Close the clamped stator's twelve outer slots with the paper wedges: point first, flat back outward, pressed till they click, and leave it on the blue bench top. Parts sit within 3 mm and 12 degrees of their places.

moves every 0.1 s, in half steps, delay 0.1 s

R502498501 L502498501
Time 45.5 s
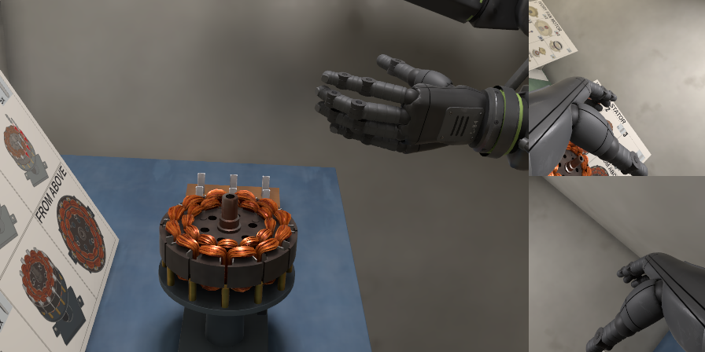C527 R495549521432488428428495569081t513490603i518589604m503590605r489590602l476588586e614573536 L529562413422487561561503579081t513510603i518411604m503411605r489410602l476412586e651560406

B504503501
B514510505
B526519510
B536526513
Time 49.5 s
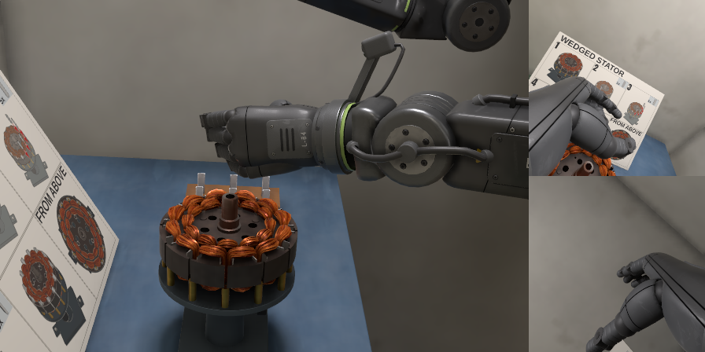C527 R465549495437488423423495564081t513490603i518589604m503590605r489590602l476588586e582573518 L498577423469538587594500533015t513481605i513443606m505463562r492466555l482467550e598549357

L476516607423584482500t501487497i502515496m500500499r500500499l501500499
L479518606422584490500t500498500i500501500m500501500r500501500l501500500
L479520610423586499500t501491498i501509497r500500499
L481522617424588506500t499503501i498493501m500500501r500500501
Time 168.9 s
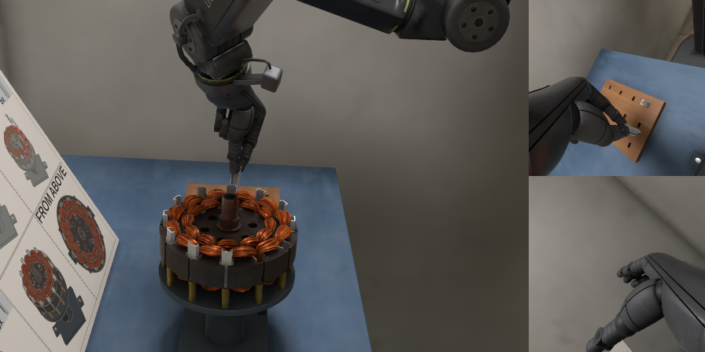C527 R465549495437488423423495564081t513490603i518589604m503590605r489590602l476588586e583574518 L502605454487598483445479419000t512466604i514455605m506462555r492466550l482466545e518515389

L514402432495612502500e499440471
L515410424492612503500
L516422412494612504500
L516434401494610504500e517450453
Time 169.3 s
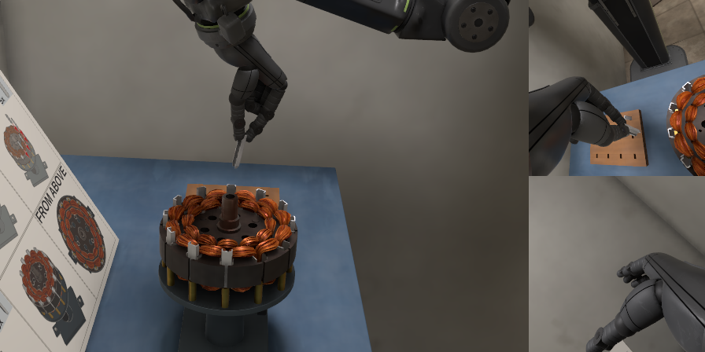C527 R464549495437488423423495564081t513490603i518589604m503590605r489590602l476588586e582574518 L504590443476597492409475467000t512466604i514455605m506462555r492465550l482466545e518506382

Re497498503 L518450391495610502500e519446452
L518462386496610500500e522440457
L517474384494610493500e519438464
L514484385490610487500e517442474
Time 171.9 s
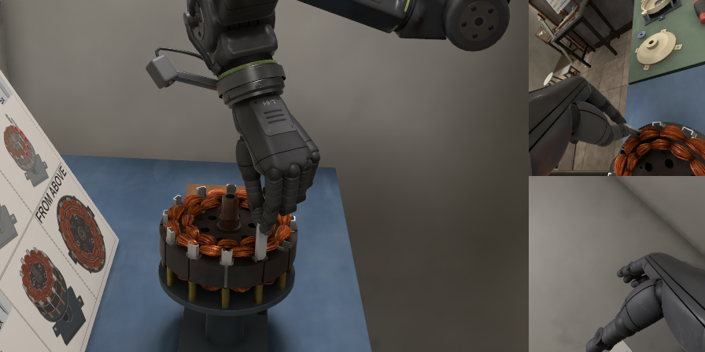C527 R465549495437488423423495564081t513490603i518589604m503590605r489590602l476588586e582573518 L509597403499600501445499583000t512466604i514455605m506462555r492465550l482466545e519497381

L502512501
L504512501
L504514501
L501514503
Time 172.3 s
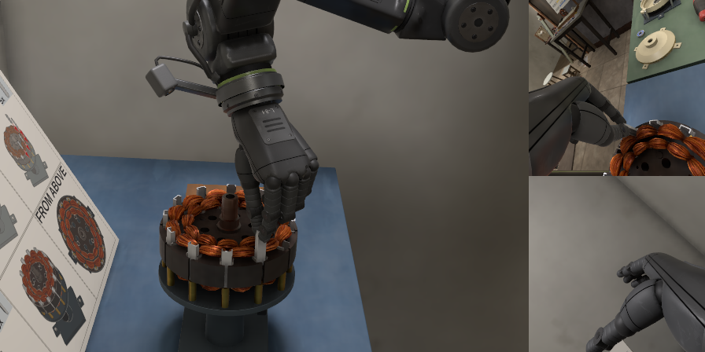C527 R464549495437488423423495564081t513490603i518589604m503590605r489590602l476588586e582573518 L509599403499600501445499583000t512466604i514455605m506462555r492465550l482466545e518499381

L501514503
L499512504
L501508503
hold
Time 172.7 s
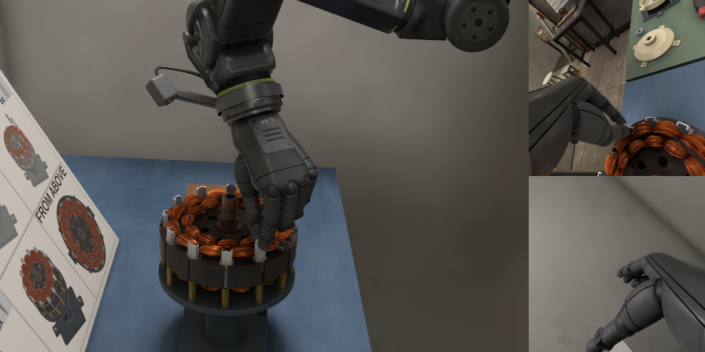C527 R464549495437488423423495564081t513490603i518589604m503590605r489590602l476588586e582573518 L509602403499600501445499583000t512466604i514455605m506462555r492465550l482466545e518501382

hold
hold
L501502503t501496499i500505499
L501504503t500499500i500502500
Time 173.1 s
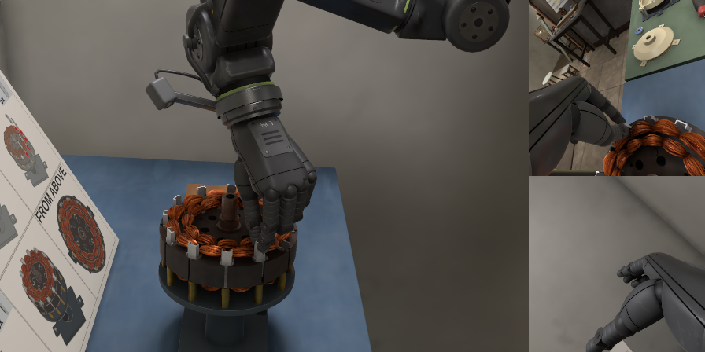C527 R465549495437488423423495564081t513490603i518589604m503590605r489590602l476588586e582573518 L509602403499600501445499583000t513466604i514454605m506462555r492465550l482466545e518501382

L501504503t500501500i500499500
Lt500501500
Lt500502499i500498499
L504498501t500503500i500498500
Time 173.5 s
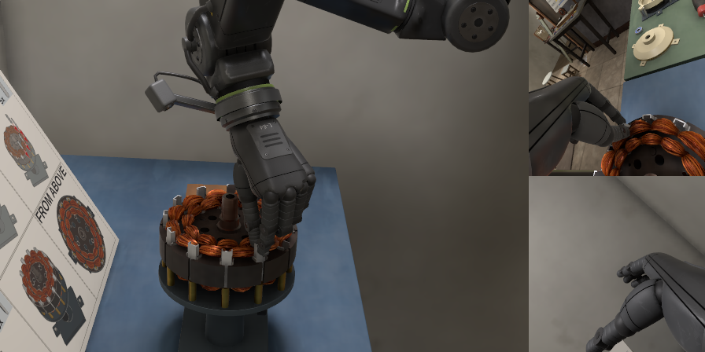C527 R464549495437488423423495564081t513490603i518589604m503590605r489590602l476588586e582573518 L508603403499600501445499583000t512467605i514453606m506462555r492465550l482466545e518502383

L502492501t500507500i499494500m500500501r500500501l500500501
L503488499t500509500i499492500m500501503r500501502
L506484496m500501504r500502503
L510486491m500499503r500502503l500500501
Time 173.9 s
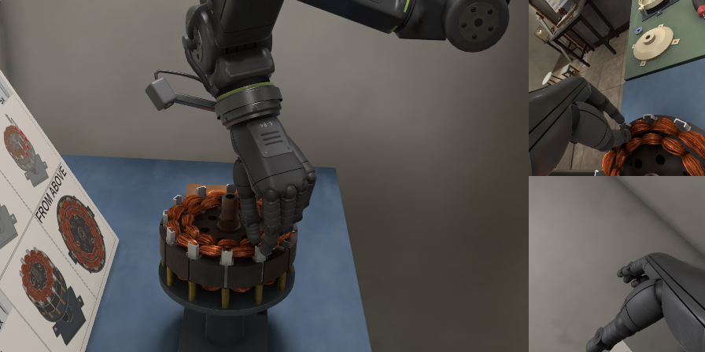C527 R464549495437488423423495564081t513490603i518589604m503590605r489590602l476588586e582573518 L508602403499600501445499584007t512474604i513447605m506463557r492466551l482466546e518501382

L515490484m499499503l500500501
L516496481m499500502r500500502l500500501
L513500484m500500502r500499502l501501503
L509504489m500500501
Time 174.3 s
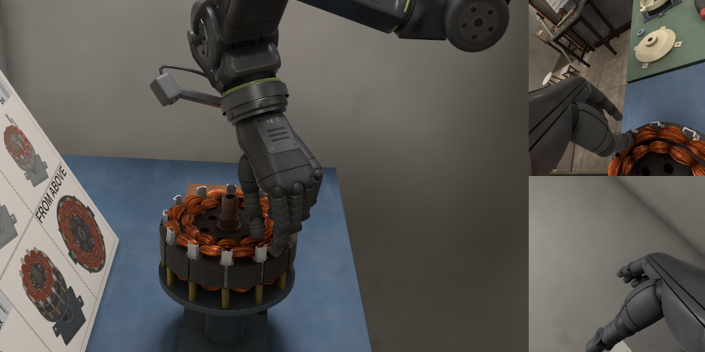C527 R465549495437488423423495564081t513490603i518589604m503590605r489590602l476588586e582573518 L510600401499600501445498584011t512477604i513444605m505463561r492467554l482466547e519500379

L506508491m500500501l500500501
L504510495l500501501
L505512498
L504512500
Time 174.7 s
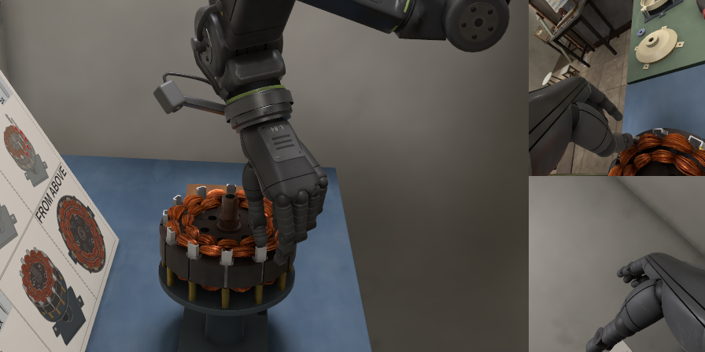C527 R464549495437488423423495564081t513490603i518589604m503590605r489590602l476588586e582573518 L511602400499600501445499583011t512477604i513444605m505463562r492466555l482467550e520500379

L504510500
Lm500500501
hold
Lt501499501
hold
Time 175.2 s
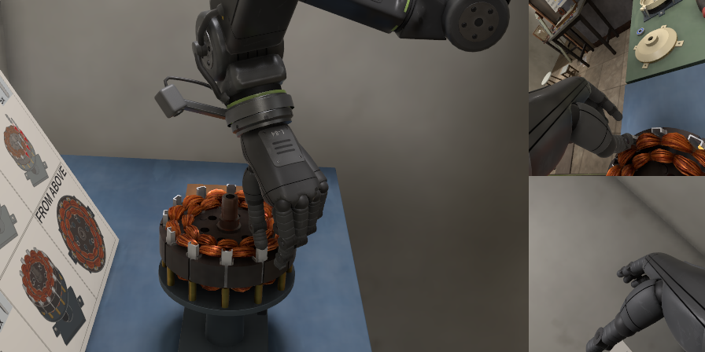C527 R465549495437488423423495564081t513490603i518589604m503590605r489590602l476588586e582573518 L511602400499600502445498584011t512477604i513444605m505463562r492466555l482468550e520501379

hold
L503490499
L503476503500496500500e498480499
L504462527501480498500
L505454558504460501500
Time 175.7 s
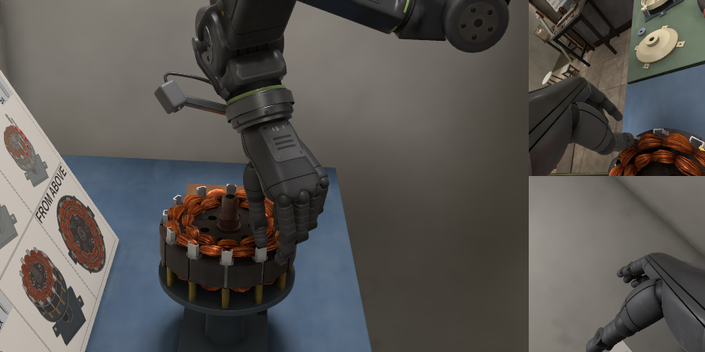C527 R464549495437488423423495564081t513490603i518589604m503590605r489590602l476588586e582574517 L511600400499600502442498582010t513476605i513444605m505463562r492466555l482468550e520499379

L505464584506436502500t500501500
L506478597509418504500t499501500e496510511
L507492600512406507500e497520507
L506498602513400512500e499514504
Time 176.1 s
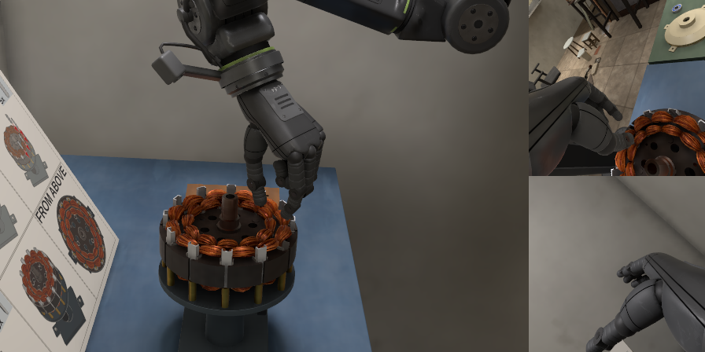C527 R464549495437488423423495564081t513490603i518589604m503590605r489590602l476588586e582573518 L512595415495600505415493553011t513477605i513444605m505463562r492466555l482468550e519499380

L507500600511398515500e505524493
Re498500499 L506500602510396517500e507528488
L509506601507396520500e505526493
L509514601504396521500e506538496
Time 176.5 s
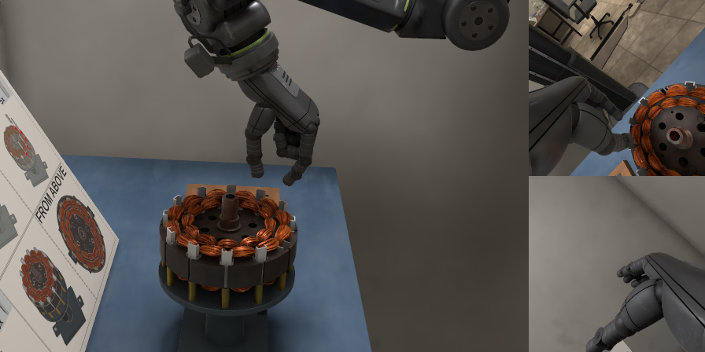C527 R465549495437488423423495564081t513490603i518589604m503590605r489590602l476588586e583573518 L512596431483598503401483498011t512477605i513444605m505463562r492466555l482468550e519503380

L508526598502398522500
L507538595501398520500
L506550591500398517500
L506560587501396513500e492552542
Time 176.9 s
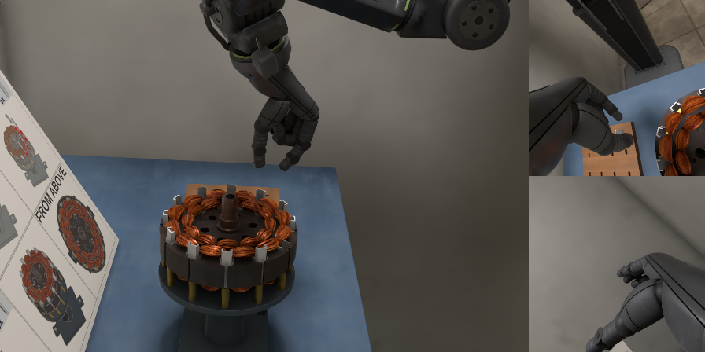C527 R464549495437488423423495564081t513490603i518589604m503590605r489590602l476588586e583573518 L512602445474596488420471447011t512477605i513444605m505463562r492466555l482468550e518508384

L504566581503396510500e497562540
L503570579509396506500
L502574574514398503500
L504578571519402501500
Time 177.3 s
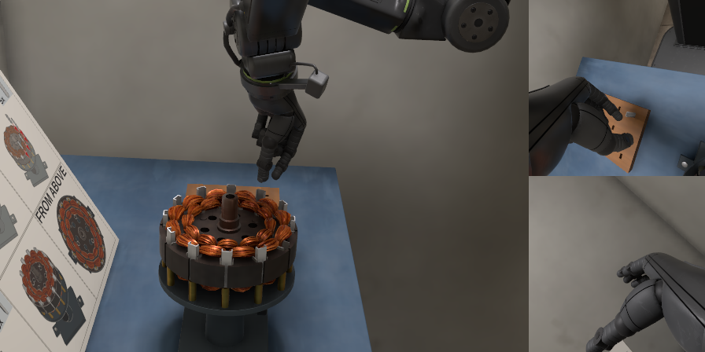C527 R464549495437488423423495564081t513490603i518589604m503590605r489590602l476588586e582574518 L512613457481595476464470412011t512477605i513444605m505463562r492466555l482468550e518519390

L504580555519422501500
L503580540517444500500
L504570523512468503500
L504556512
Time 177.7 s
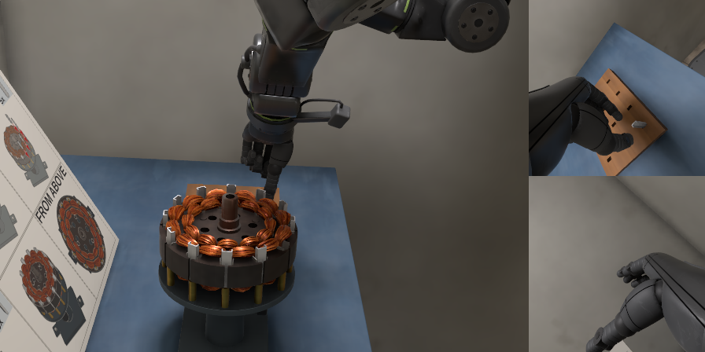C527 R465549495437488423423495564081t513490603i518589604m503590605r489590602l476588586e582574518 L512625465490597478498478402011t512477605i513444605m505463562r492466555l482468550e523533393

L503536503
hold
hold
hold
